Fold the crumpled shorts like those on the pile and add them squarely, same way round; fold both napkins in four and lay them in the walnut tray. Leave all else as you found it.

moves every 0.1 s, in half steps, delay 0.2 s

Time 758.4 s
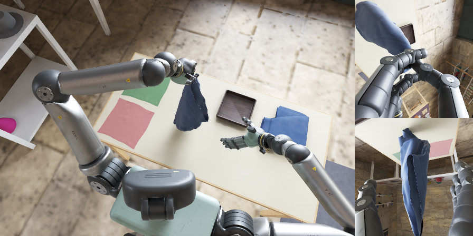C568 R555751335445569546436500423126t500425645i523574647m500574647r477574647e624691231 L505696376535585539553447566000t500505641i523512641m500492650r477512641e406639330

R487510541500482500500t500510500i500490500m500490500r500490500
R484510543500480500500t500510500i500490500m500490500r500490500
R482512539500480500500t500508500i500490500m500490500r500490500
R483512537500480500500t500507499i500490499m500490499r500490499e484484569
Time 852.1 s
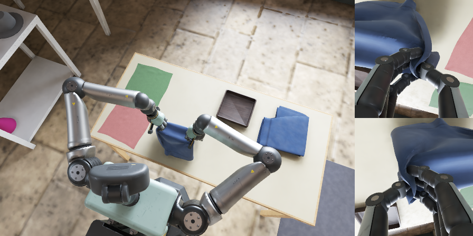C568 R508805345483598506408482534001t500489643i523498644m500507648r477497643e575718294 L465804363517598494407518531000t500508644i523504643m500490648r477507643e381713371

R500440500498500501500e492452486 L499442498
R500440500499500503500e494464487 L499442498499500498500
R499442498e494466487 L499442498499502498500
R499448498e489458486 L499450498
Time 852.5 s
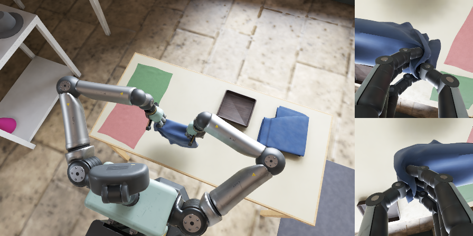C568 R508792346482598506408481535001t500489643i523497644m500508648r477496643e574708291 L464792363518598494407519531000t500508644i523504643m500490648r477510641e379707368

R499460498e488464488 L498464497
R499478498 L499478498
R499492498500500500500
hold
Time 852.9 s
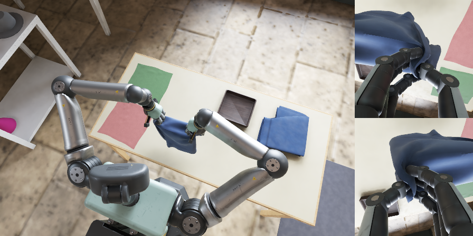C568 R508782346481598507408480534001t500489643i523497644m500508648r477496643e572700287 L464782363519598493407520532000t500508644i523504643m500490648r477510641e377702366

hold
L498498497
hold
hold
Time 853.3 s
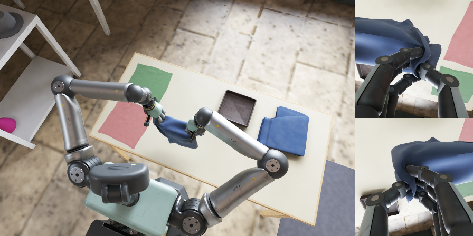C568 R508781346481598507408480535001t500489643i523497644m500508648r477496643e572700287 L465781363519598493407520532000t500508644i523504643m500490648r477510641e377701366

hold
hold
hold
hold
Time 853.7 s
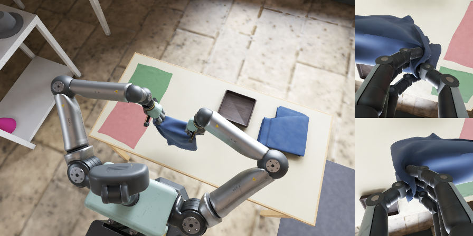C568 R508781346481598507408480534001t500489643i523497644m500508648r477496643e572700287 L464781363519598493407520532000t500508644i523504643m500490648r477510641e377701366

hold
hold
hold
hold
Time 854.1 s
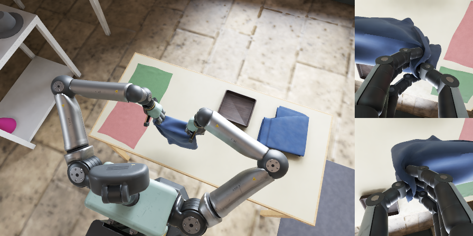C568 R508781346481598507408480535001t500489643i523497644m500508648r477496643e572700287 L464781363519598493407520532000t500508644i523504643m500490648r477510641e377702366

hold
hold
hold
hold
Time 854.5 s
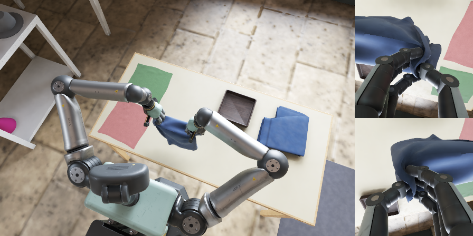C568 R508781346481598507408480535001t500489643i523497644m500508648r477496643e572700287 L464781363519598493407520532000t500508644i523504643m500490648r477510641e377702366

hold
hold
hold
hold
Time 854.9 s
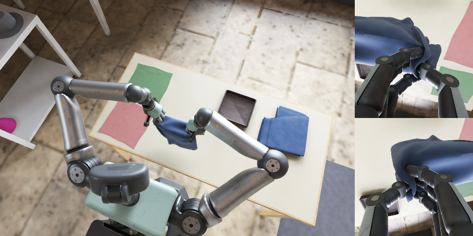C568 R508781346481598507408480535001t500489643i523497644m500508648r477496643e572700287 L464781363519598493407520532000t500508644i523504643m500490648r477510641e377702366

hold
hold
hold
hold
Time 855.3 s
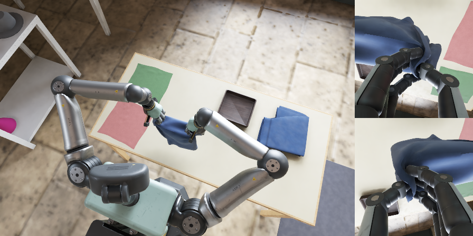C568 R508781346481598507408480535001t500489643i523497644m500508648r477496643e572700287 L464781363519598493407520532000t500508644i523504643m500490648r477510641e377702366

hold
hold
hold
hold
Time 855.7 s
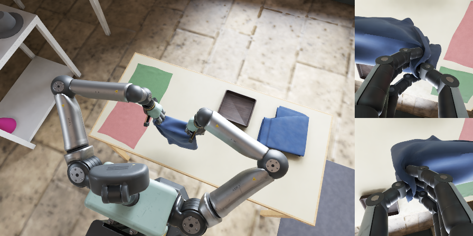C568 R508781346481598507408480535001t500489643i523497644m500508648r477496643e572700287 L464781363519598493407520532000t500508644i523504643m500490648r477510641e377702366

hold
hold
hold
hold
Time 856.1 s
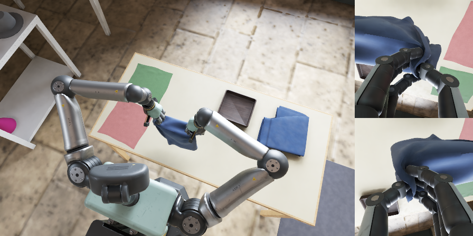C568 R508781346481598507408480535001t500489643i523497644m500508648r477496643e572700287 L464781363519598493407520532000t500508644i523504643m500490648r477510641e377702366

hold
hold
hold
hold
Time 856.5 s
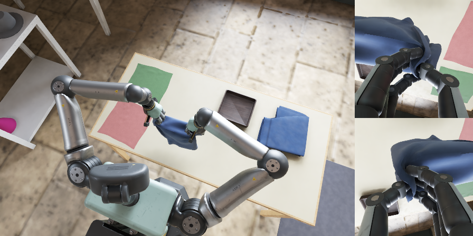C568 R508781346481598507408480535001t500489643i523497644m500508648r477496643e572700287 L464781363519598493407520532000t500508644i523504643m500490648r477510641e377702366

hold
hold
hold
hold
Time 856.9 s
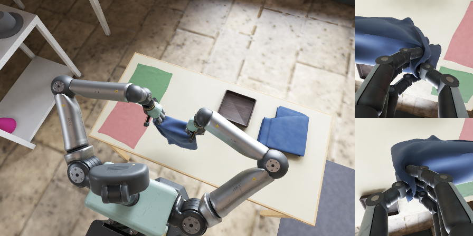C568 R508781346481598507408480535001t500489643i523497644m500508648r477496643e572700287 L464781363519598493407520532000t500508644i523504643m500490648r477510641e377702366

hold
hold
hold
B501498499
B504493496
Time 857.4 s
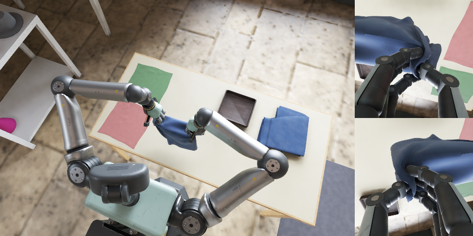C568 R508781346481598507408480535001t500489643i523497644m500508648r477496643e572700287 L464781363519598493407520532000t500508644i523504643m500490648r477510641e377702366

B508487492
B512480488
B516472484
R510498496 B520466480
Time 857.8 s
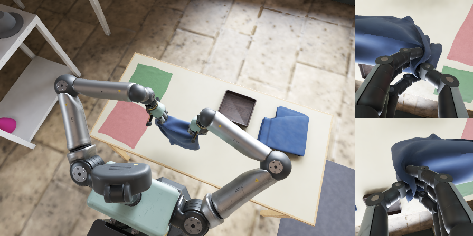C568 R513781346482598507409481536001t500489643i523497644m500508648r477496643e576700286 L470780364519598493408520533000t500508644i523504643m500490648r477510641e382702367

B524461477
B527455473
B528451471
B530447469
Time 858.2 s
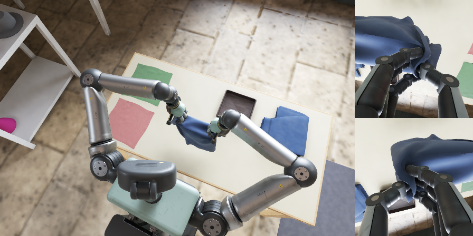C568 R539781344482598508411480542001t500489643i523497644m500508648r477496643e595700280 L496781364518598492410520539000t500508644i523504643m500490648r477510641e406702373

B533443466
B534442465
B534441465
B534440465
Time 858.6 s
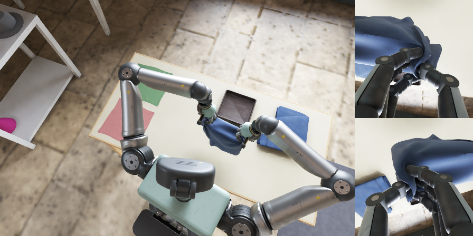C568 R575781337483598510416480550001t500489643i523497644m500508648r477496643e623700269 L534781362517598490415520548000t500508644i523504643m500490648r477511641e444702380

B534439464
B533442465
B533443466
B531446468
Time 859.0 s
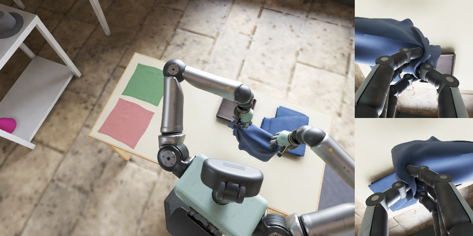C568 R614781326484598512422480559001t500489643i523497643m500508648r477496643e654700253 L577781355516598488420520557000t500508644i523504643m500490648r477511641e488701382

B529449470
B527454472
B524460475
B521464479
